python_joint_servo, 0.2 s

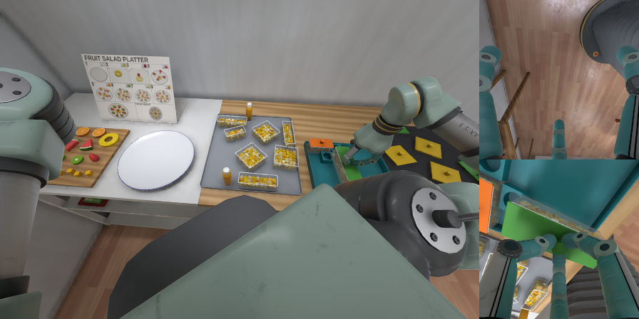R joints 110 123 -101 129 -138 125 2, 159 -537 132, 1 1 -100, -78 63 0, 10, tips 0 -12 145, 11 6 145, -12 7 145. L joints 98 -19 70 131 23 128 108, 299 378 274, 0 0 -100, 0 -100 0, 142, tips 0 82 147, 71 -41 147, -71 -41 147. Torso joints 379. Base. Head -31 54. Camera 85 -40 583, 50 -30 -81, -52 -85 0
right.servo_j([1.913, 2.143, -1.763, 2.250, -2.406, 2.178, 0.038])
right.gripper.move(0.010)
right.move_thumb(0.000, -0.012, 0.145)
right.move_index(0.011, 0.006, 0.145)
right.move_middle(-0.012, 0.007, 0.145)
left.servo_j([1.709, -0.325, 1.213, 2.290, 0.406, 2.228, 1.891])
left.gripper.move(0.142)
left.move_thumb(0.000, 0.082, 0.147)
left.move_index(0.071, -0.041, 0.147)
left.move_middle(-0.071, -0.041, 0.147)
torso.move(0.379)
base.move(0.000, 0.000, 0.000)
head.move(-0.546, 0.948)

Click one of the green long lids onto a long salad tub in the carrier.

right.servo_j([1.847, 2.247, -1.721, 2.123, -2.403, 2.109, -0.150])
right.gripper.move(0.006)
right.move_thumb(0.000, 0.006, 0.134)
right.move_index(-0.012, -0.007, 0.128)
right.move_middle(0.012, -0.007, 0.128)
left.servo_j([1.707, -0.325, 1.213, 2.289, 0.407, 2.229, 1.891])
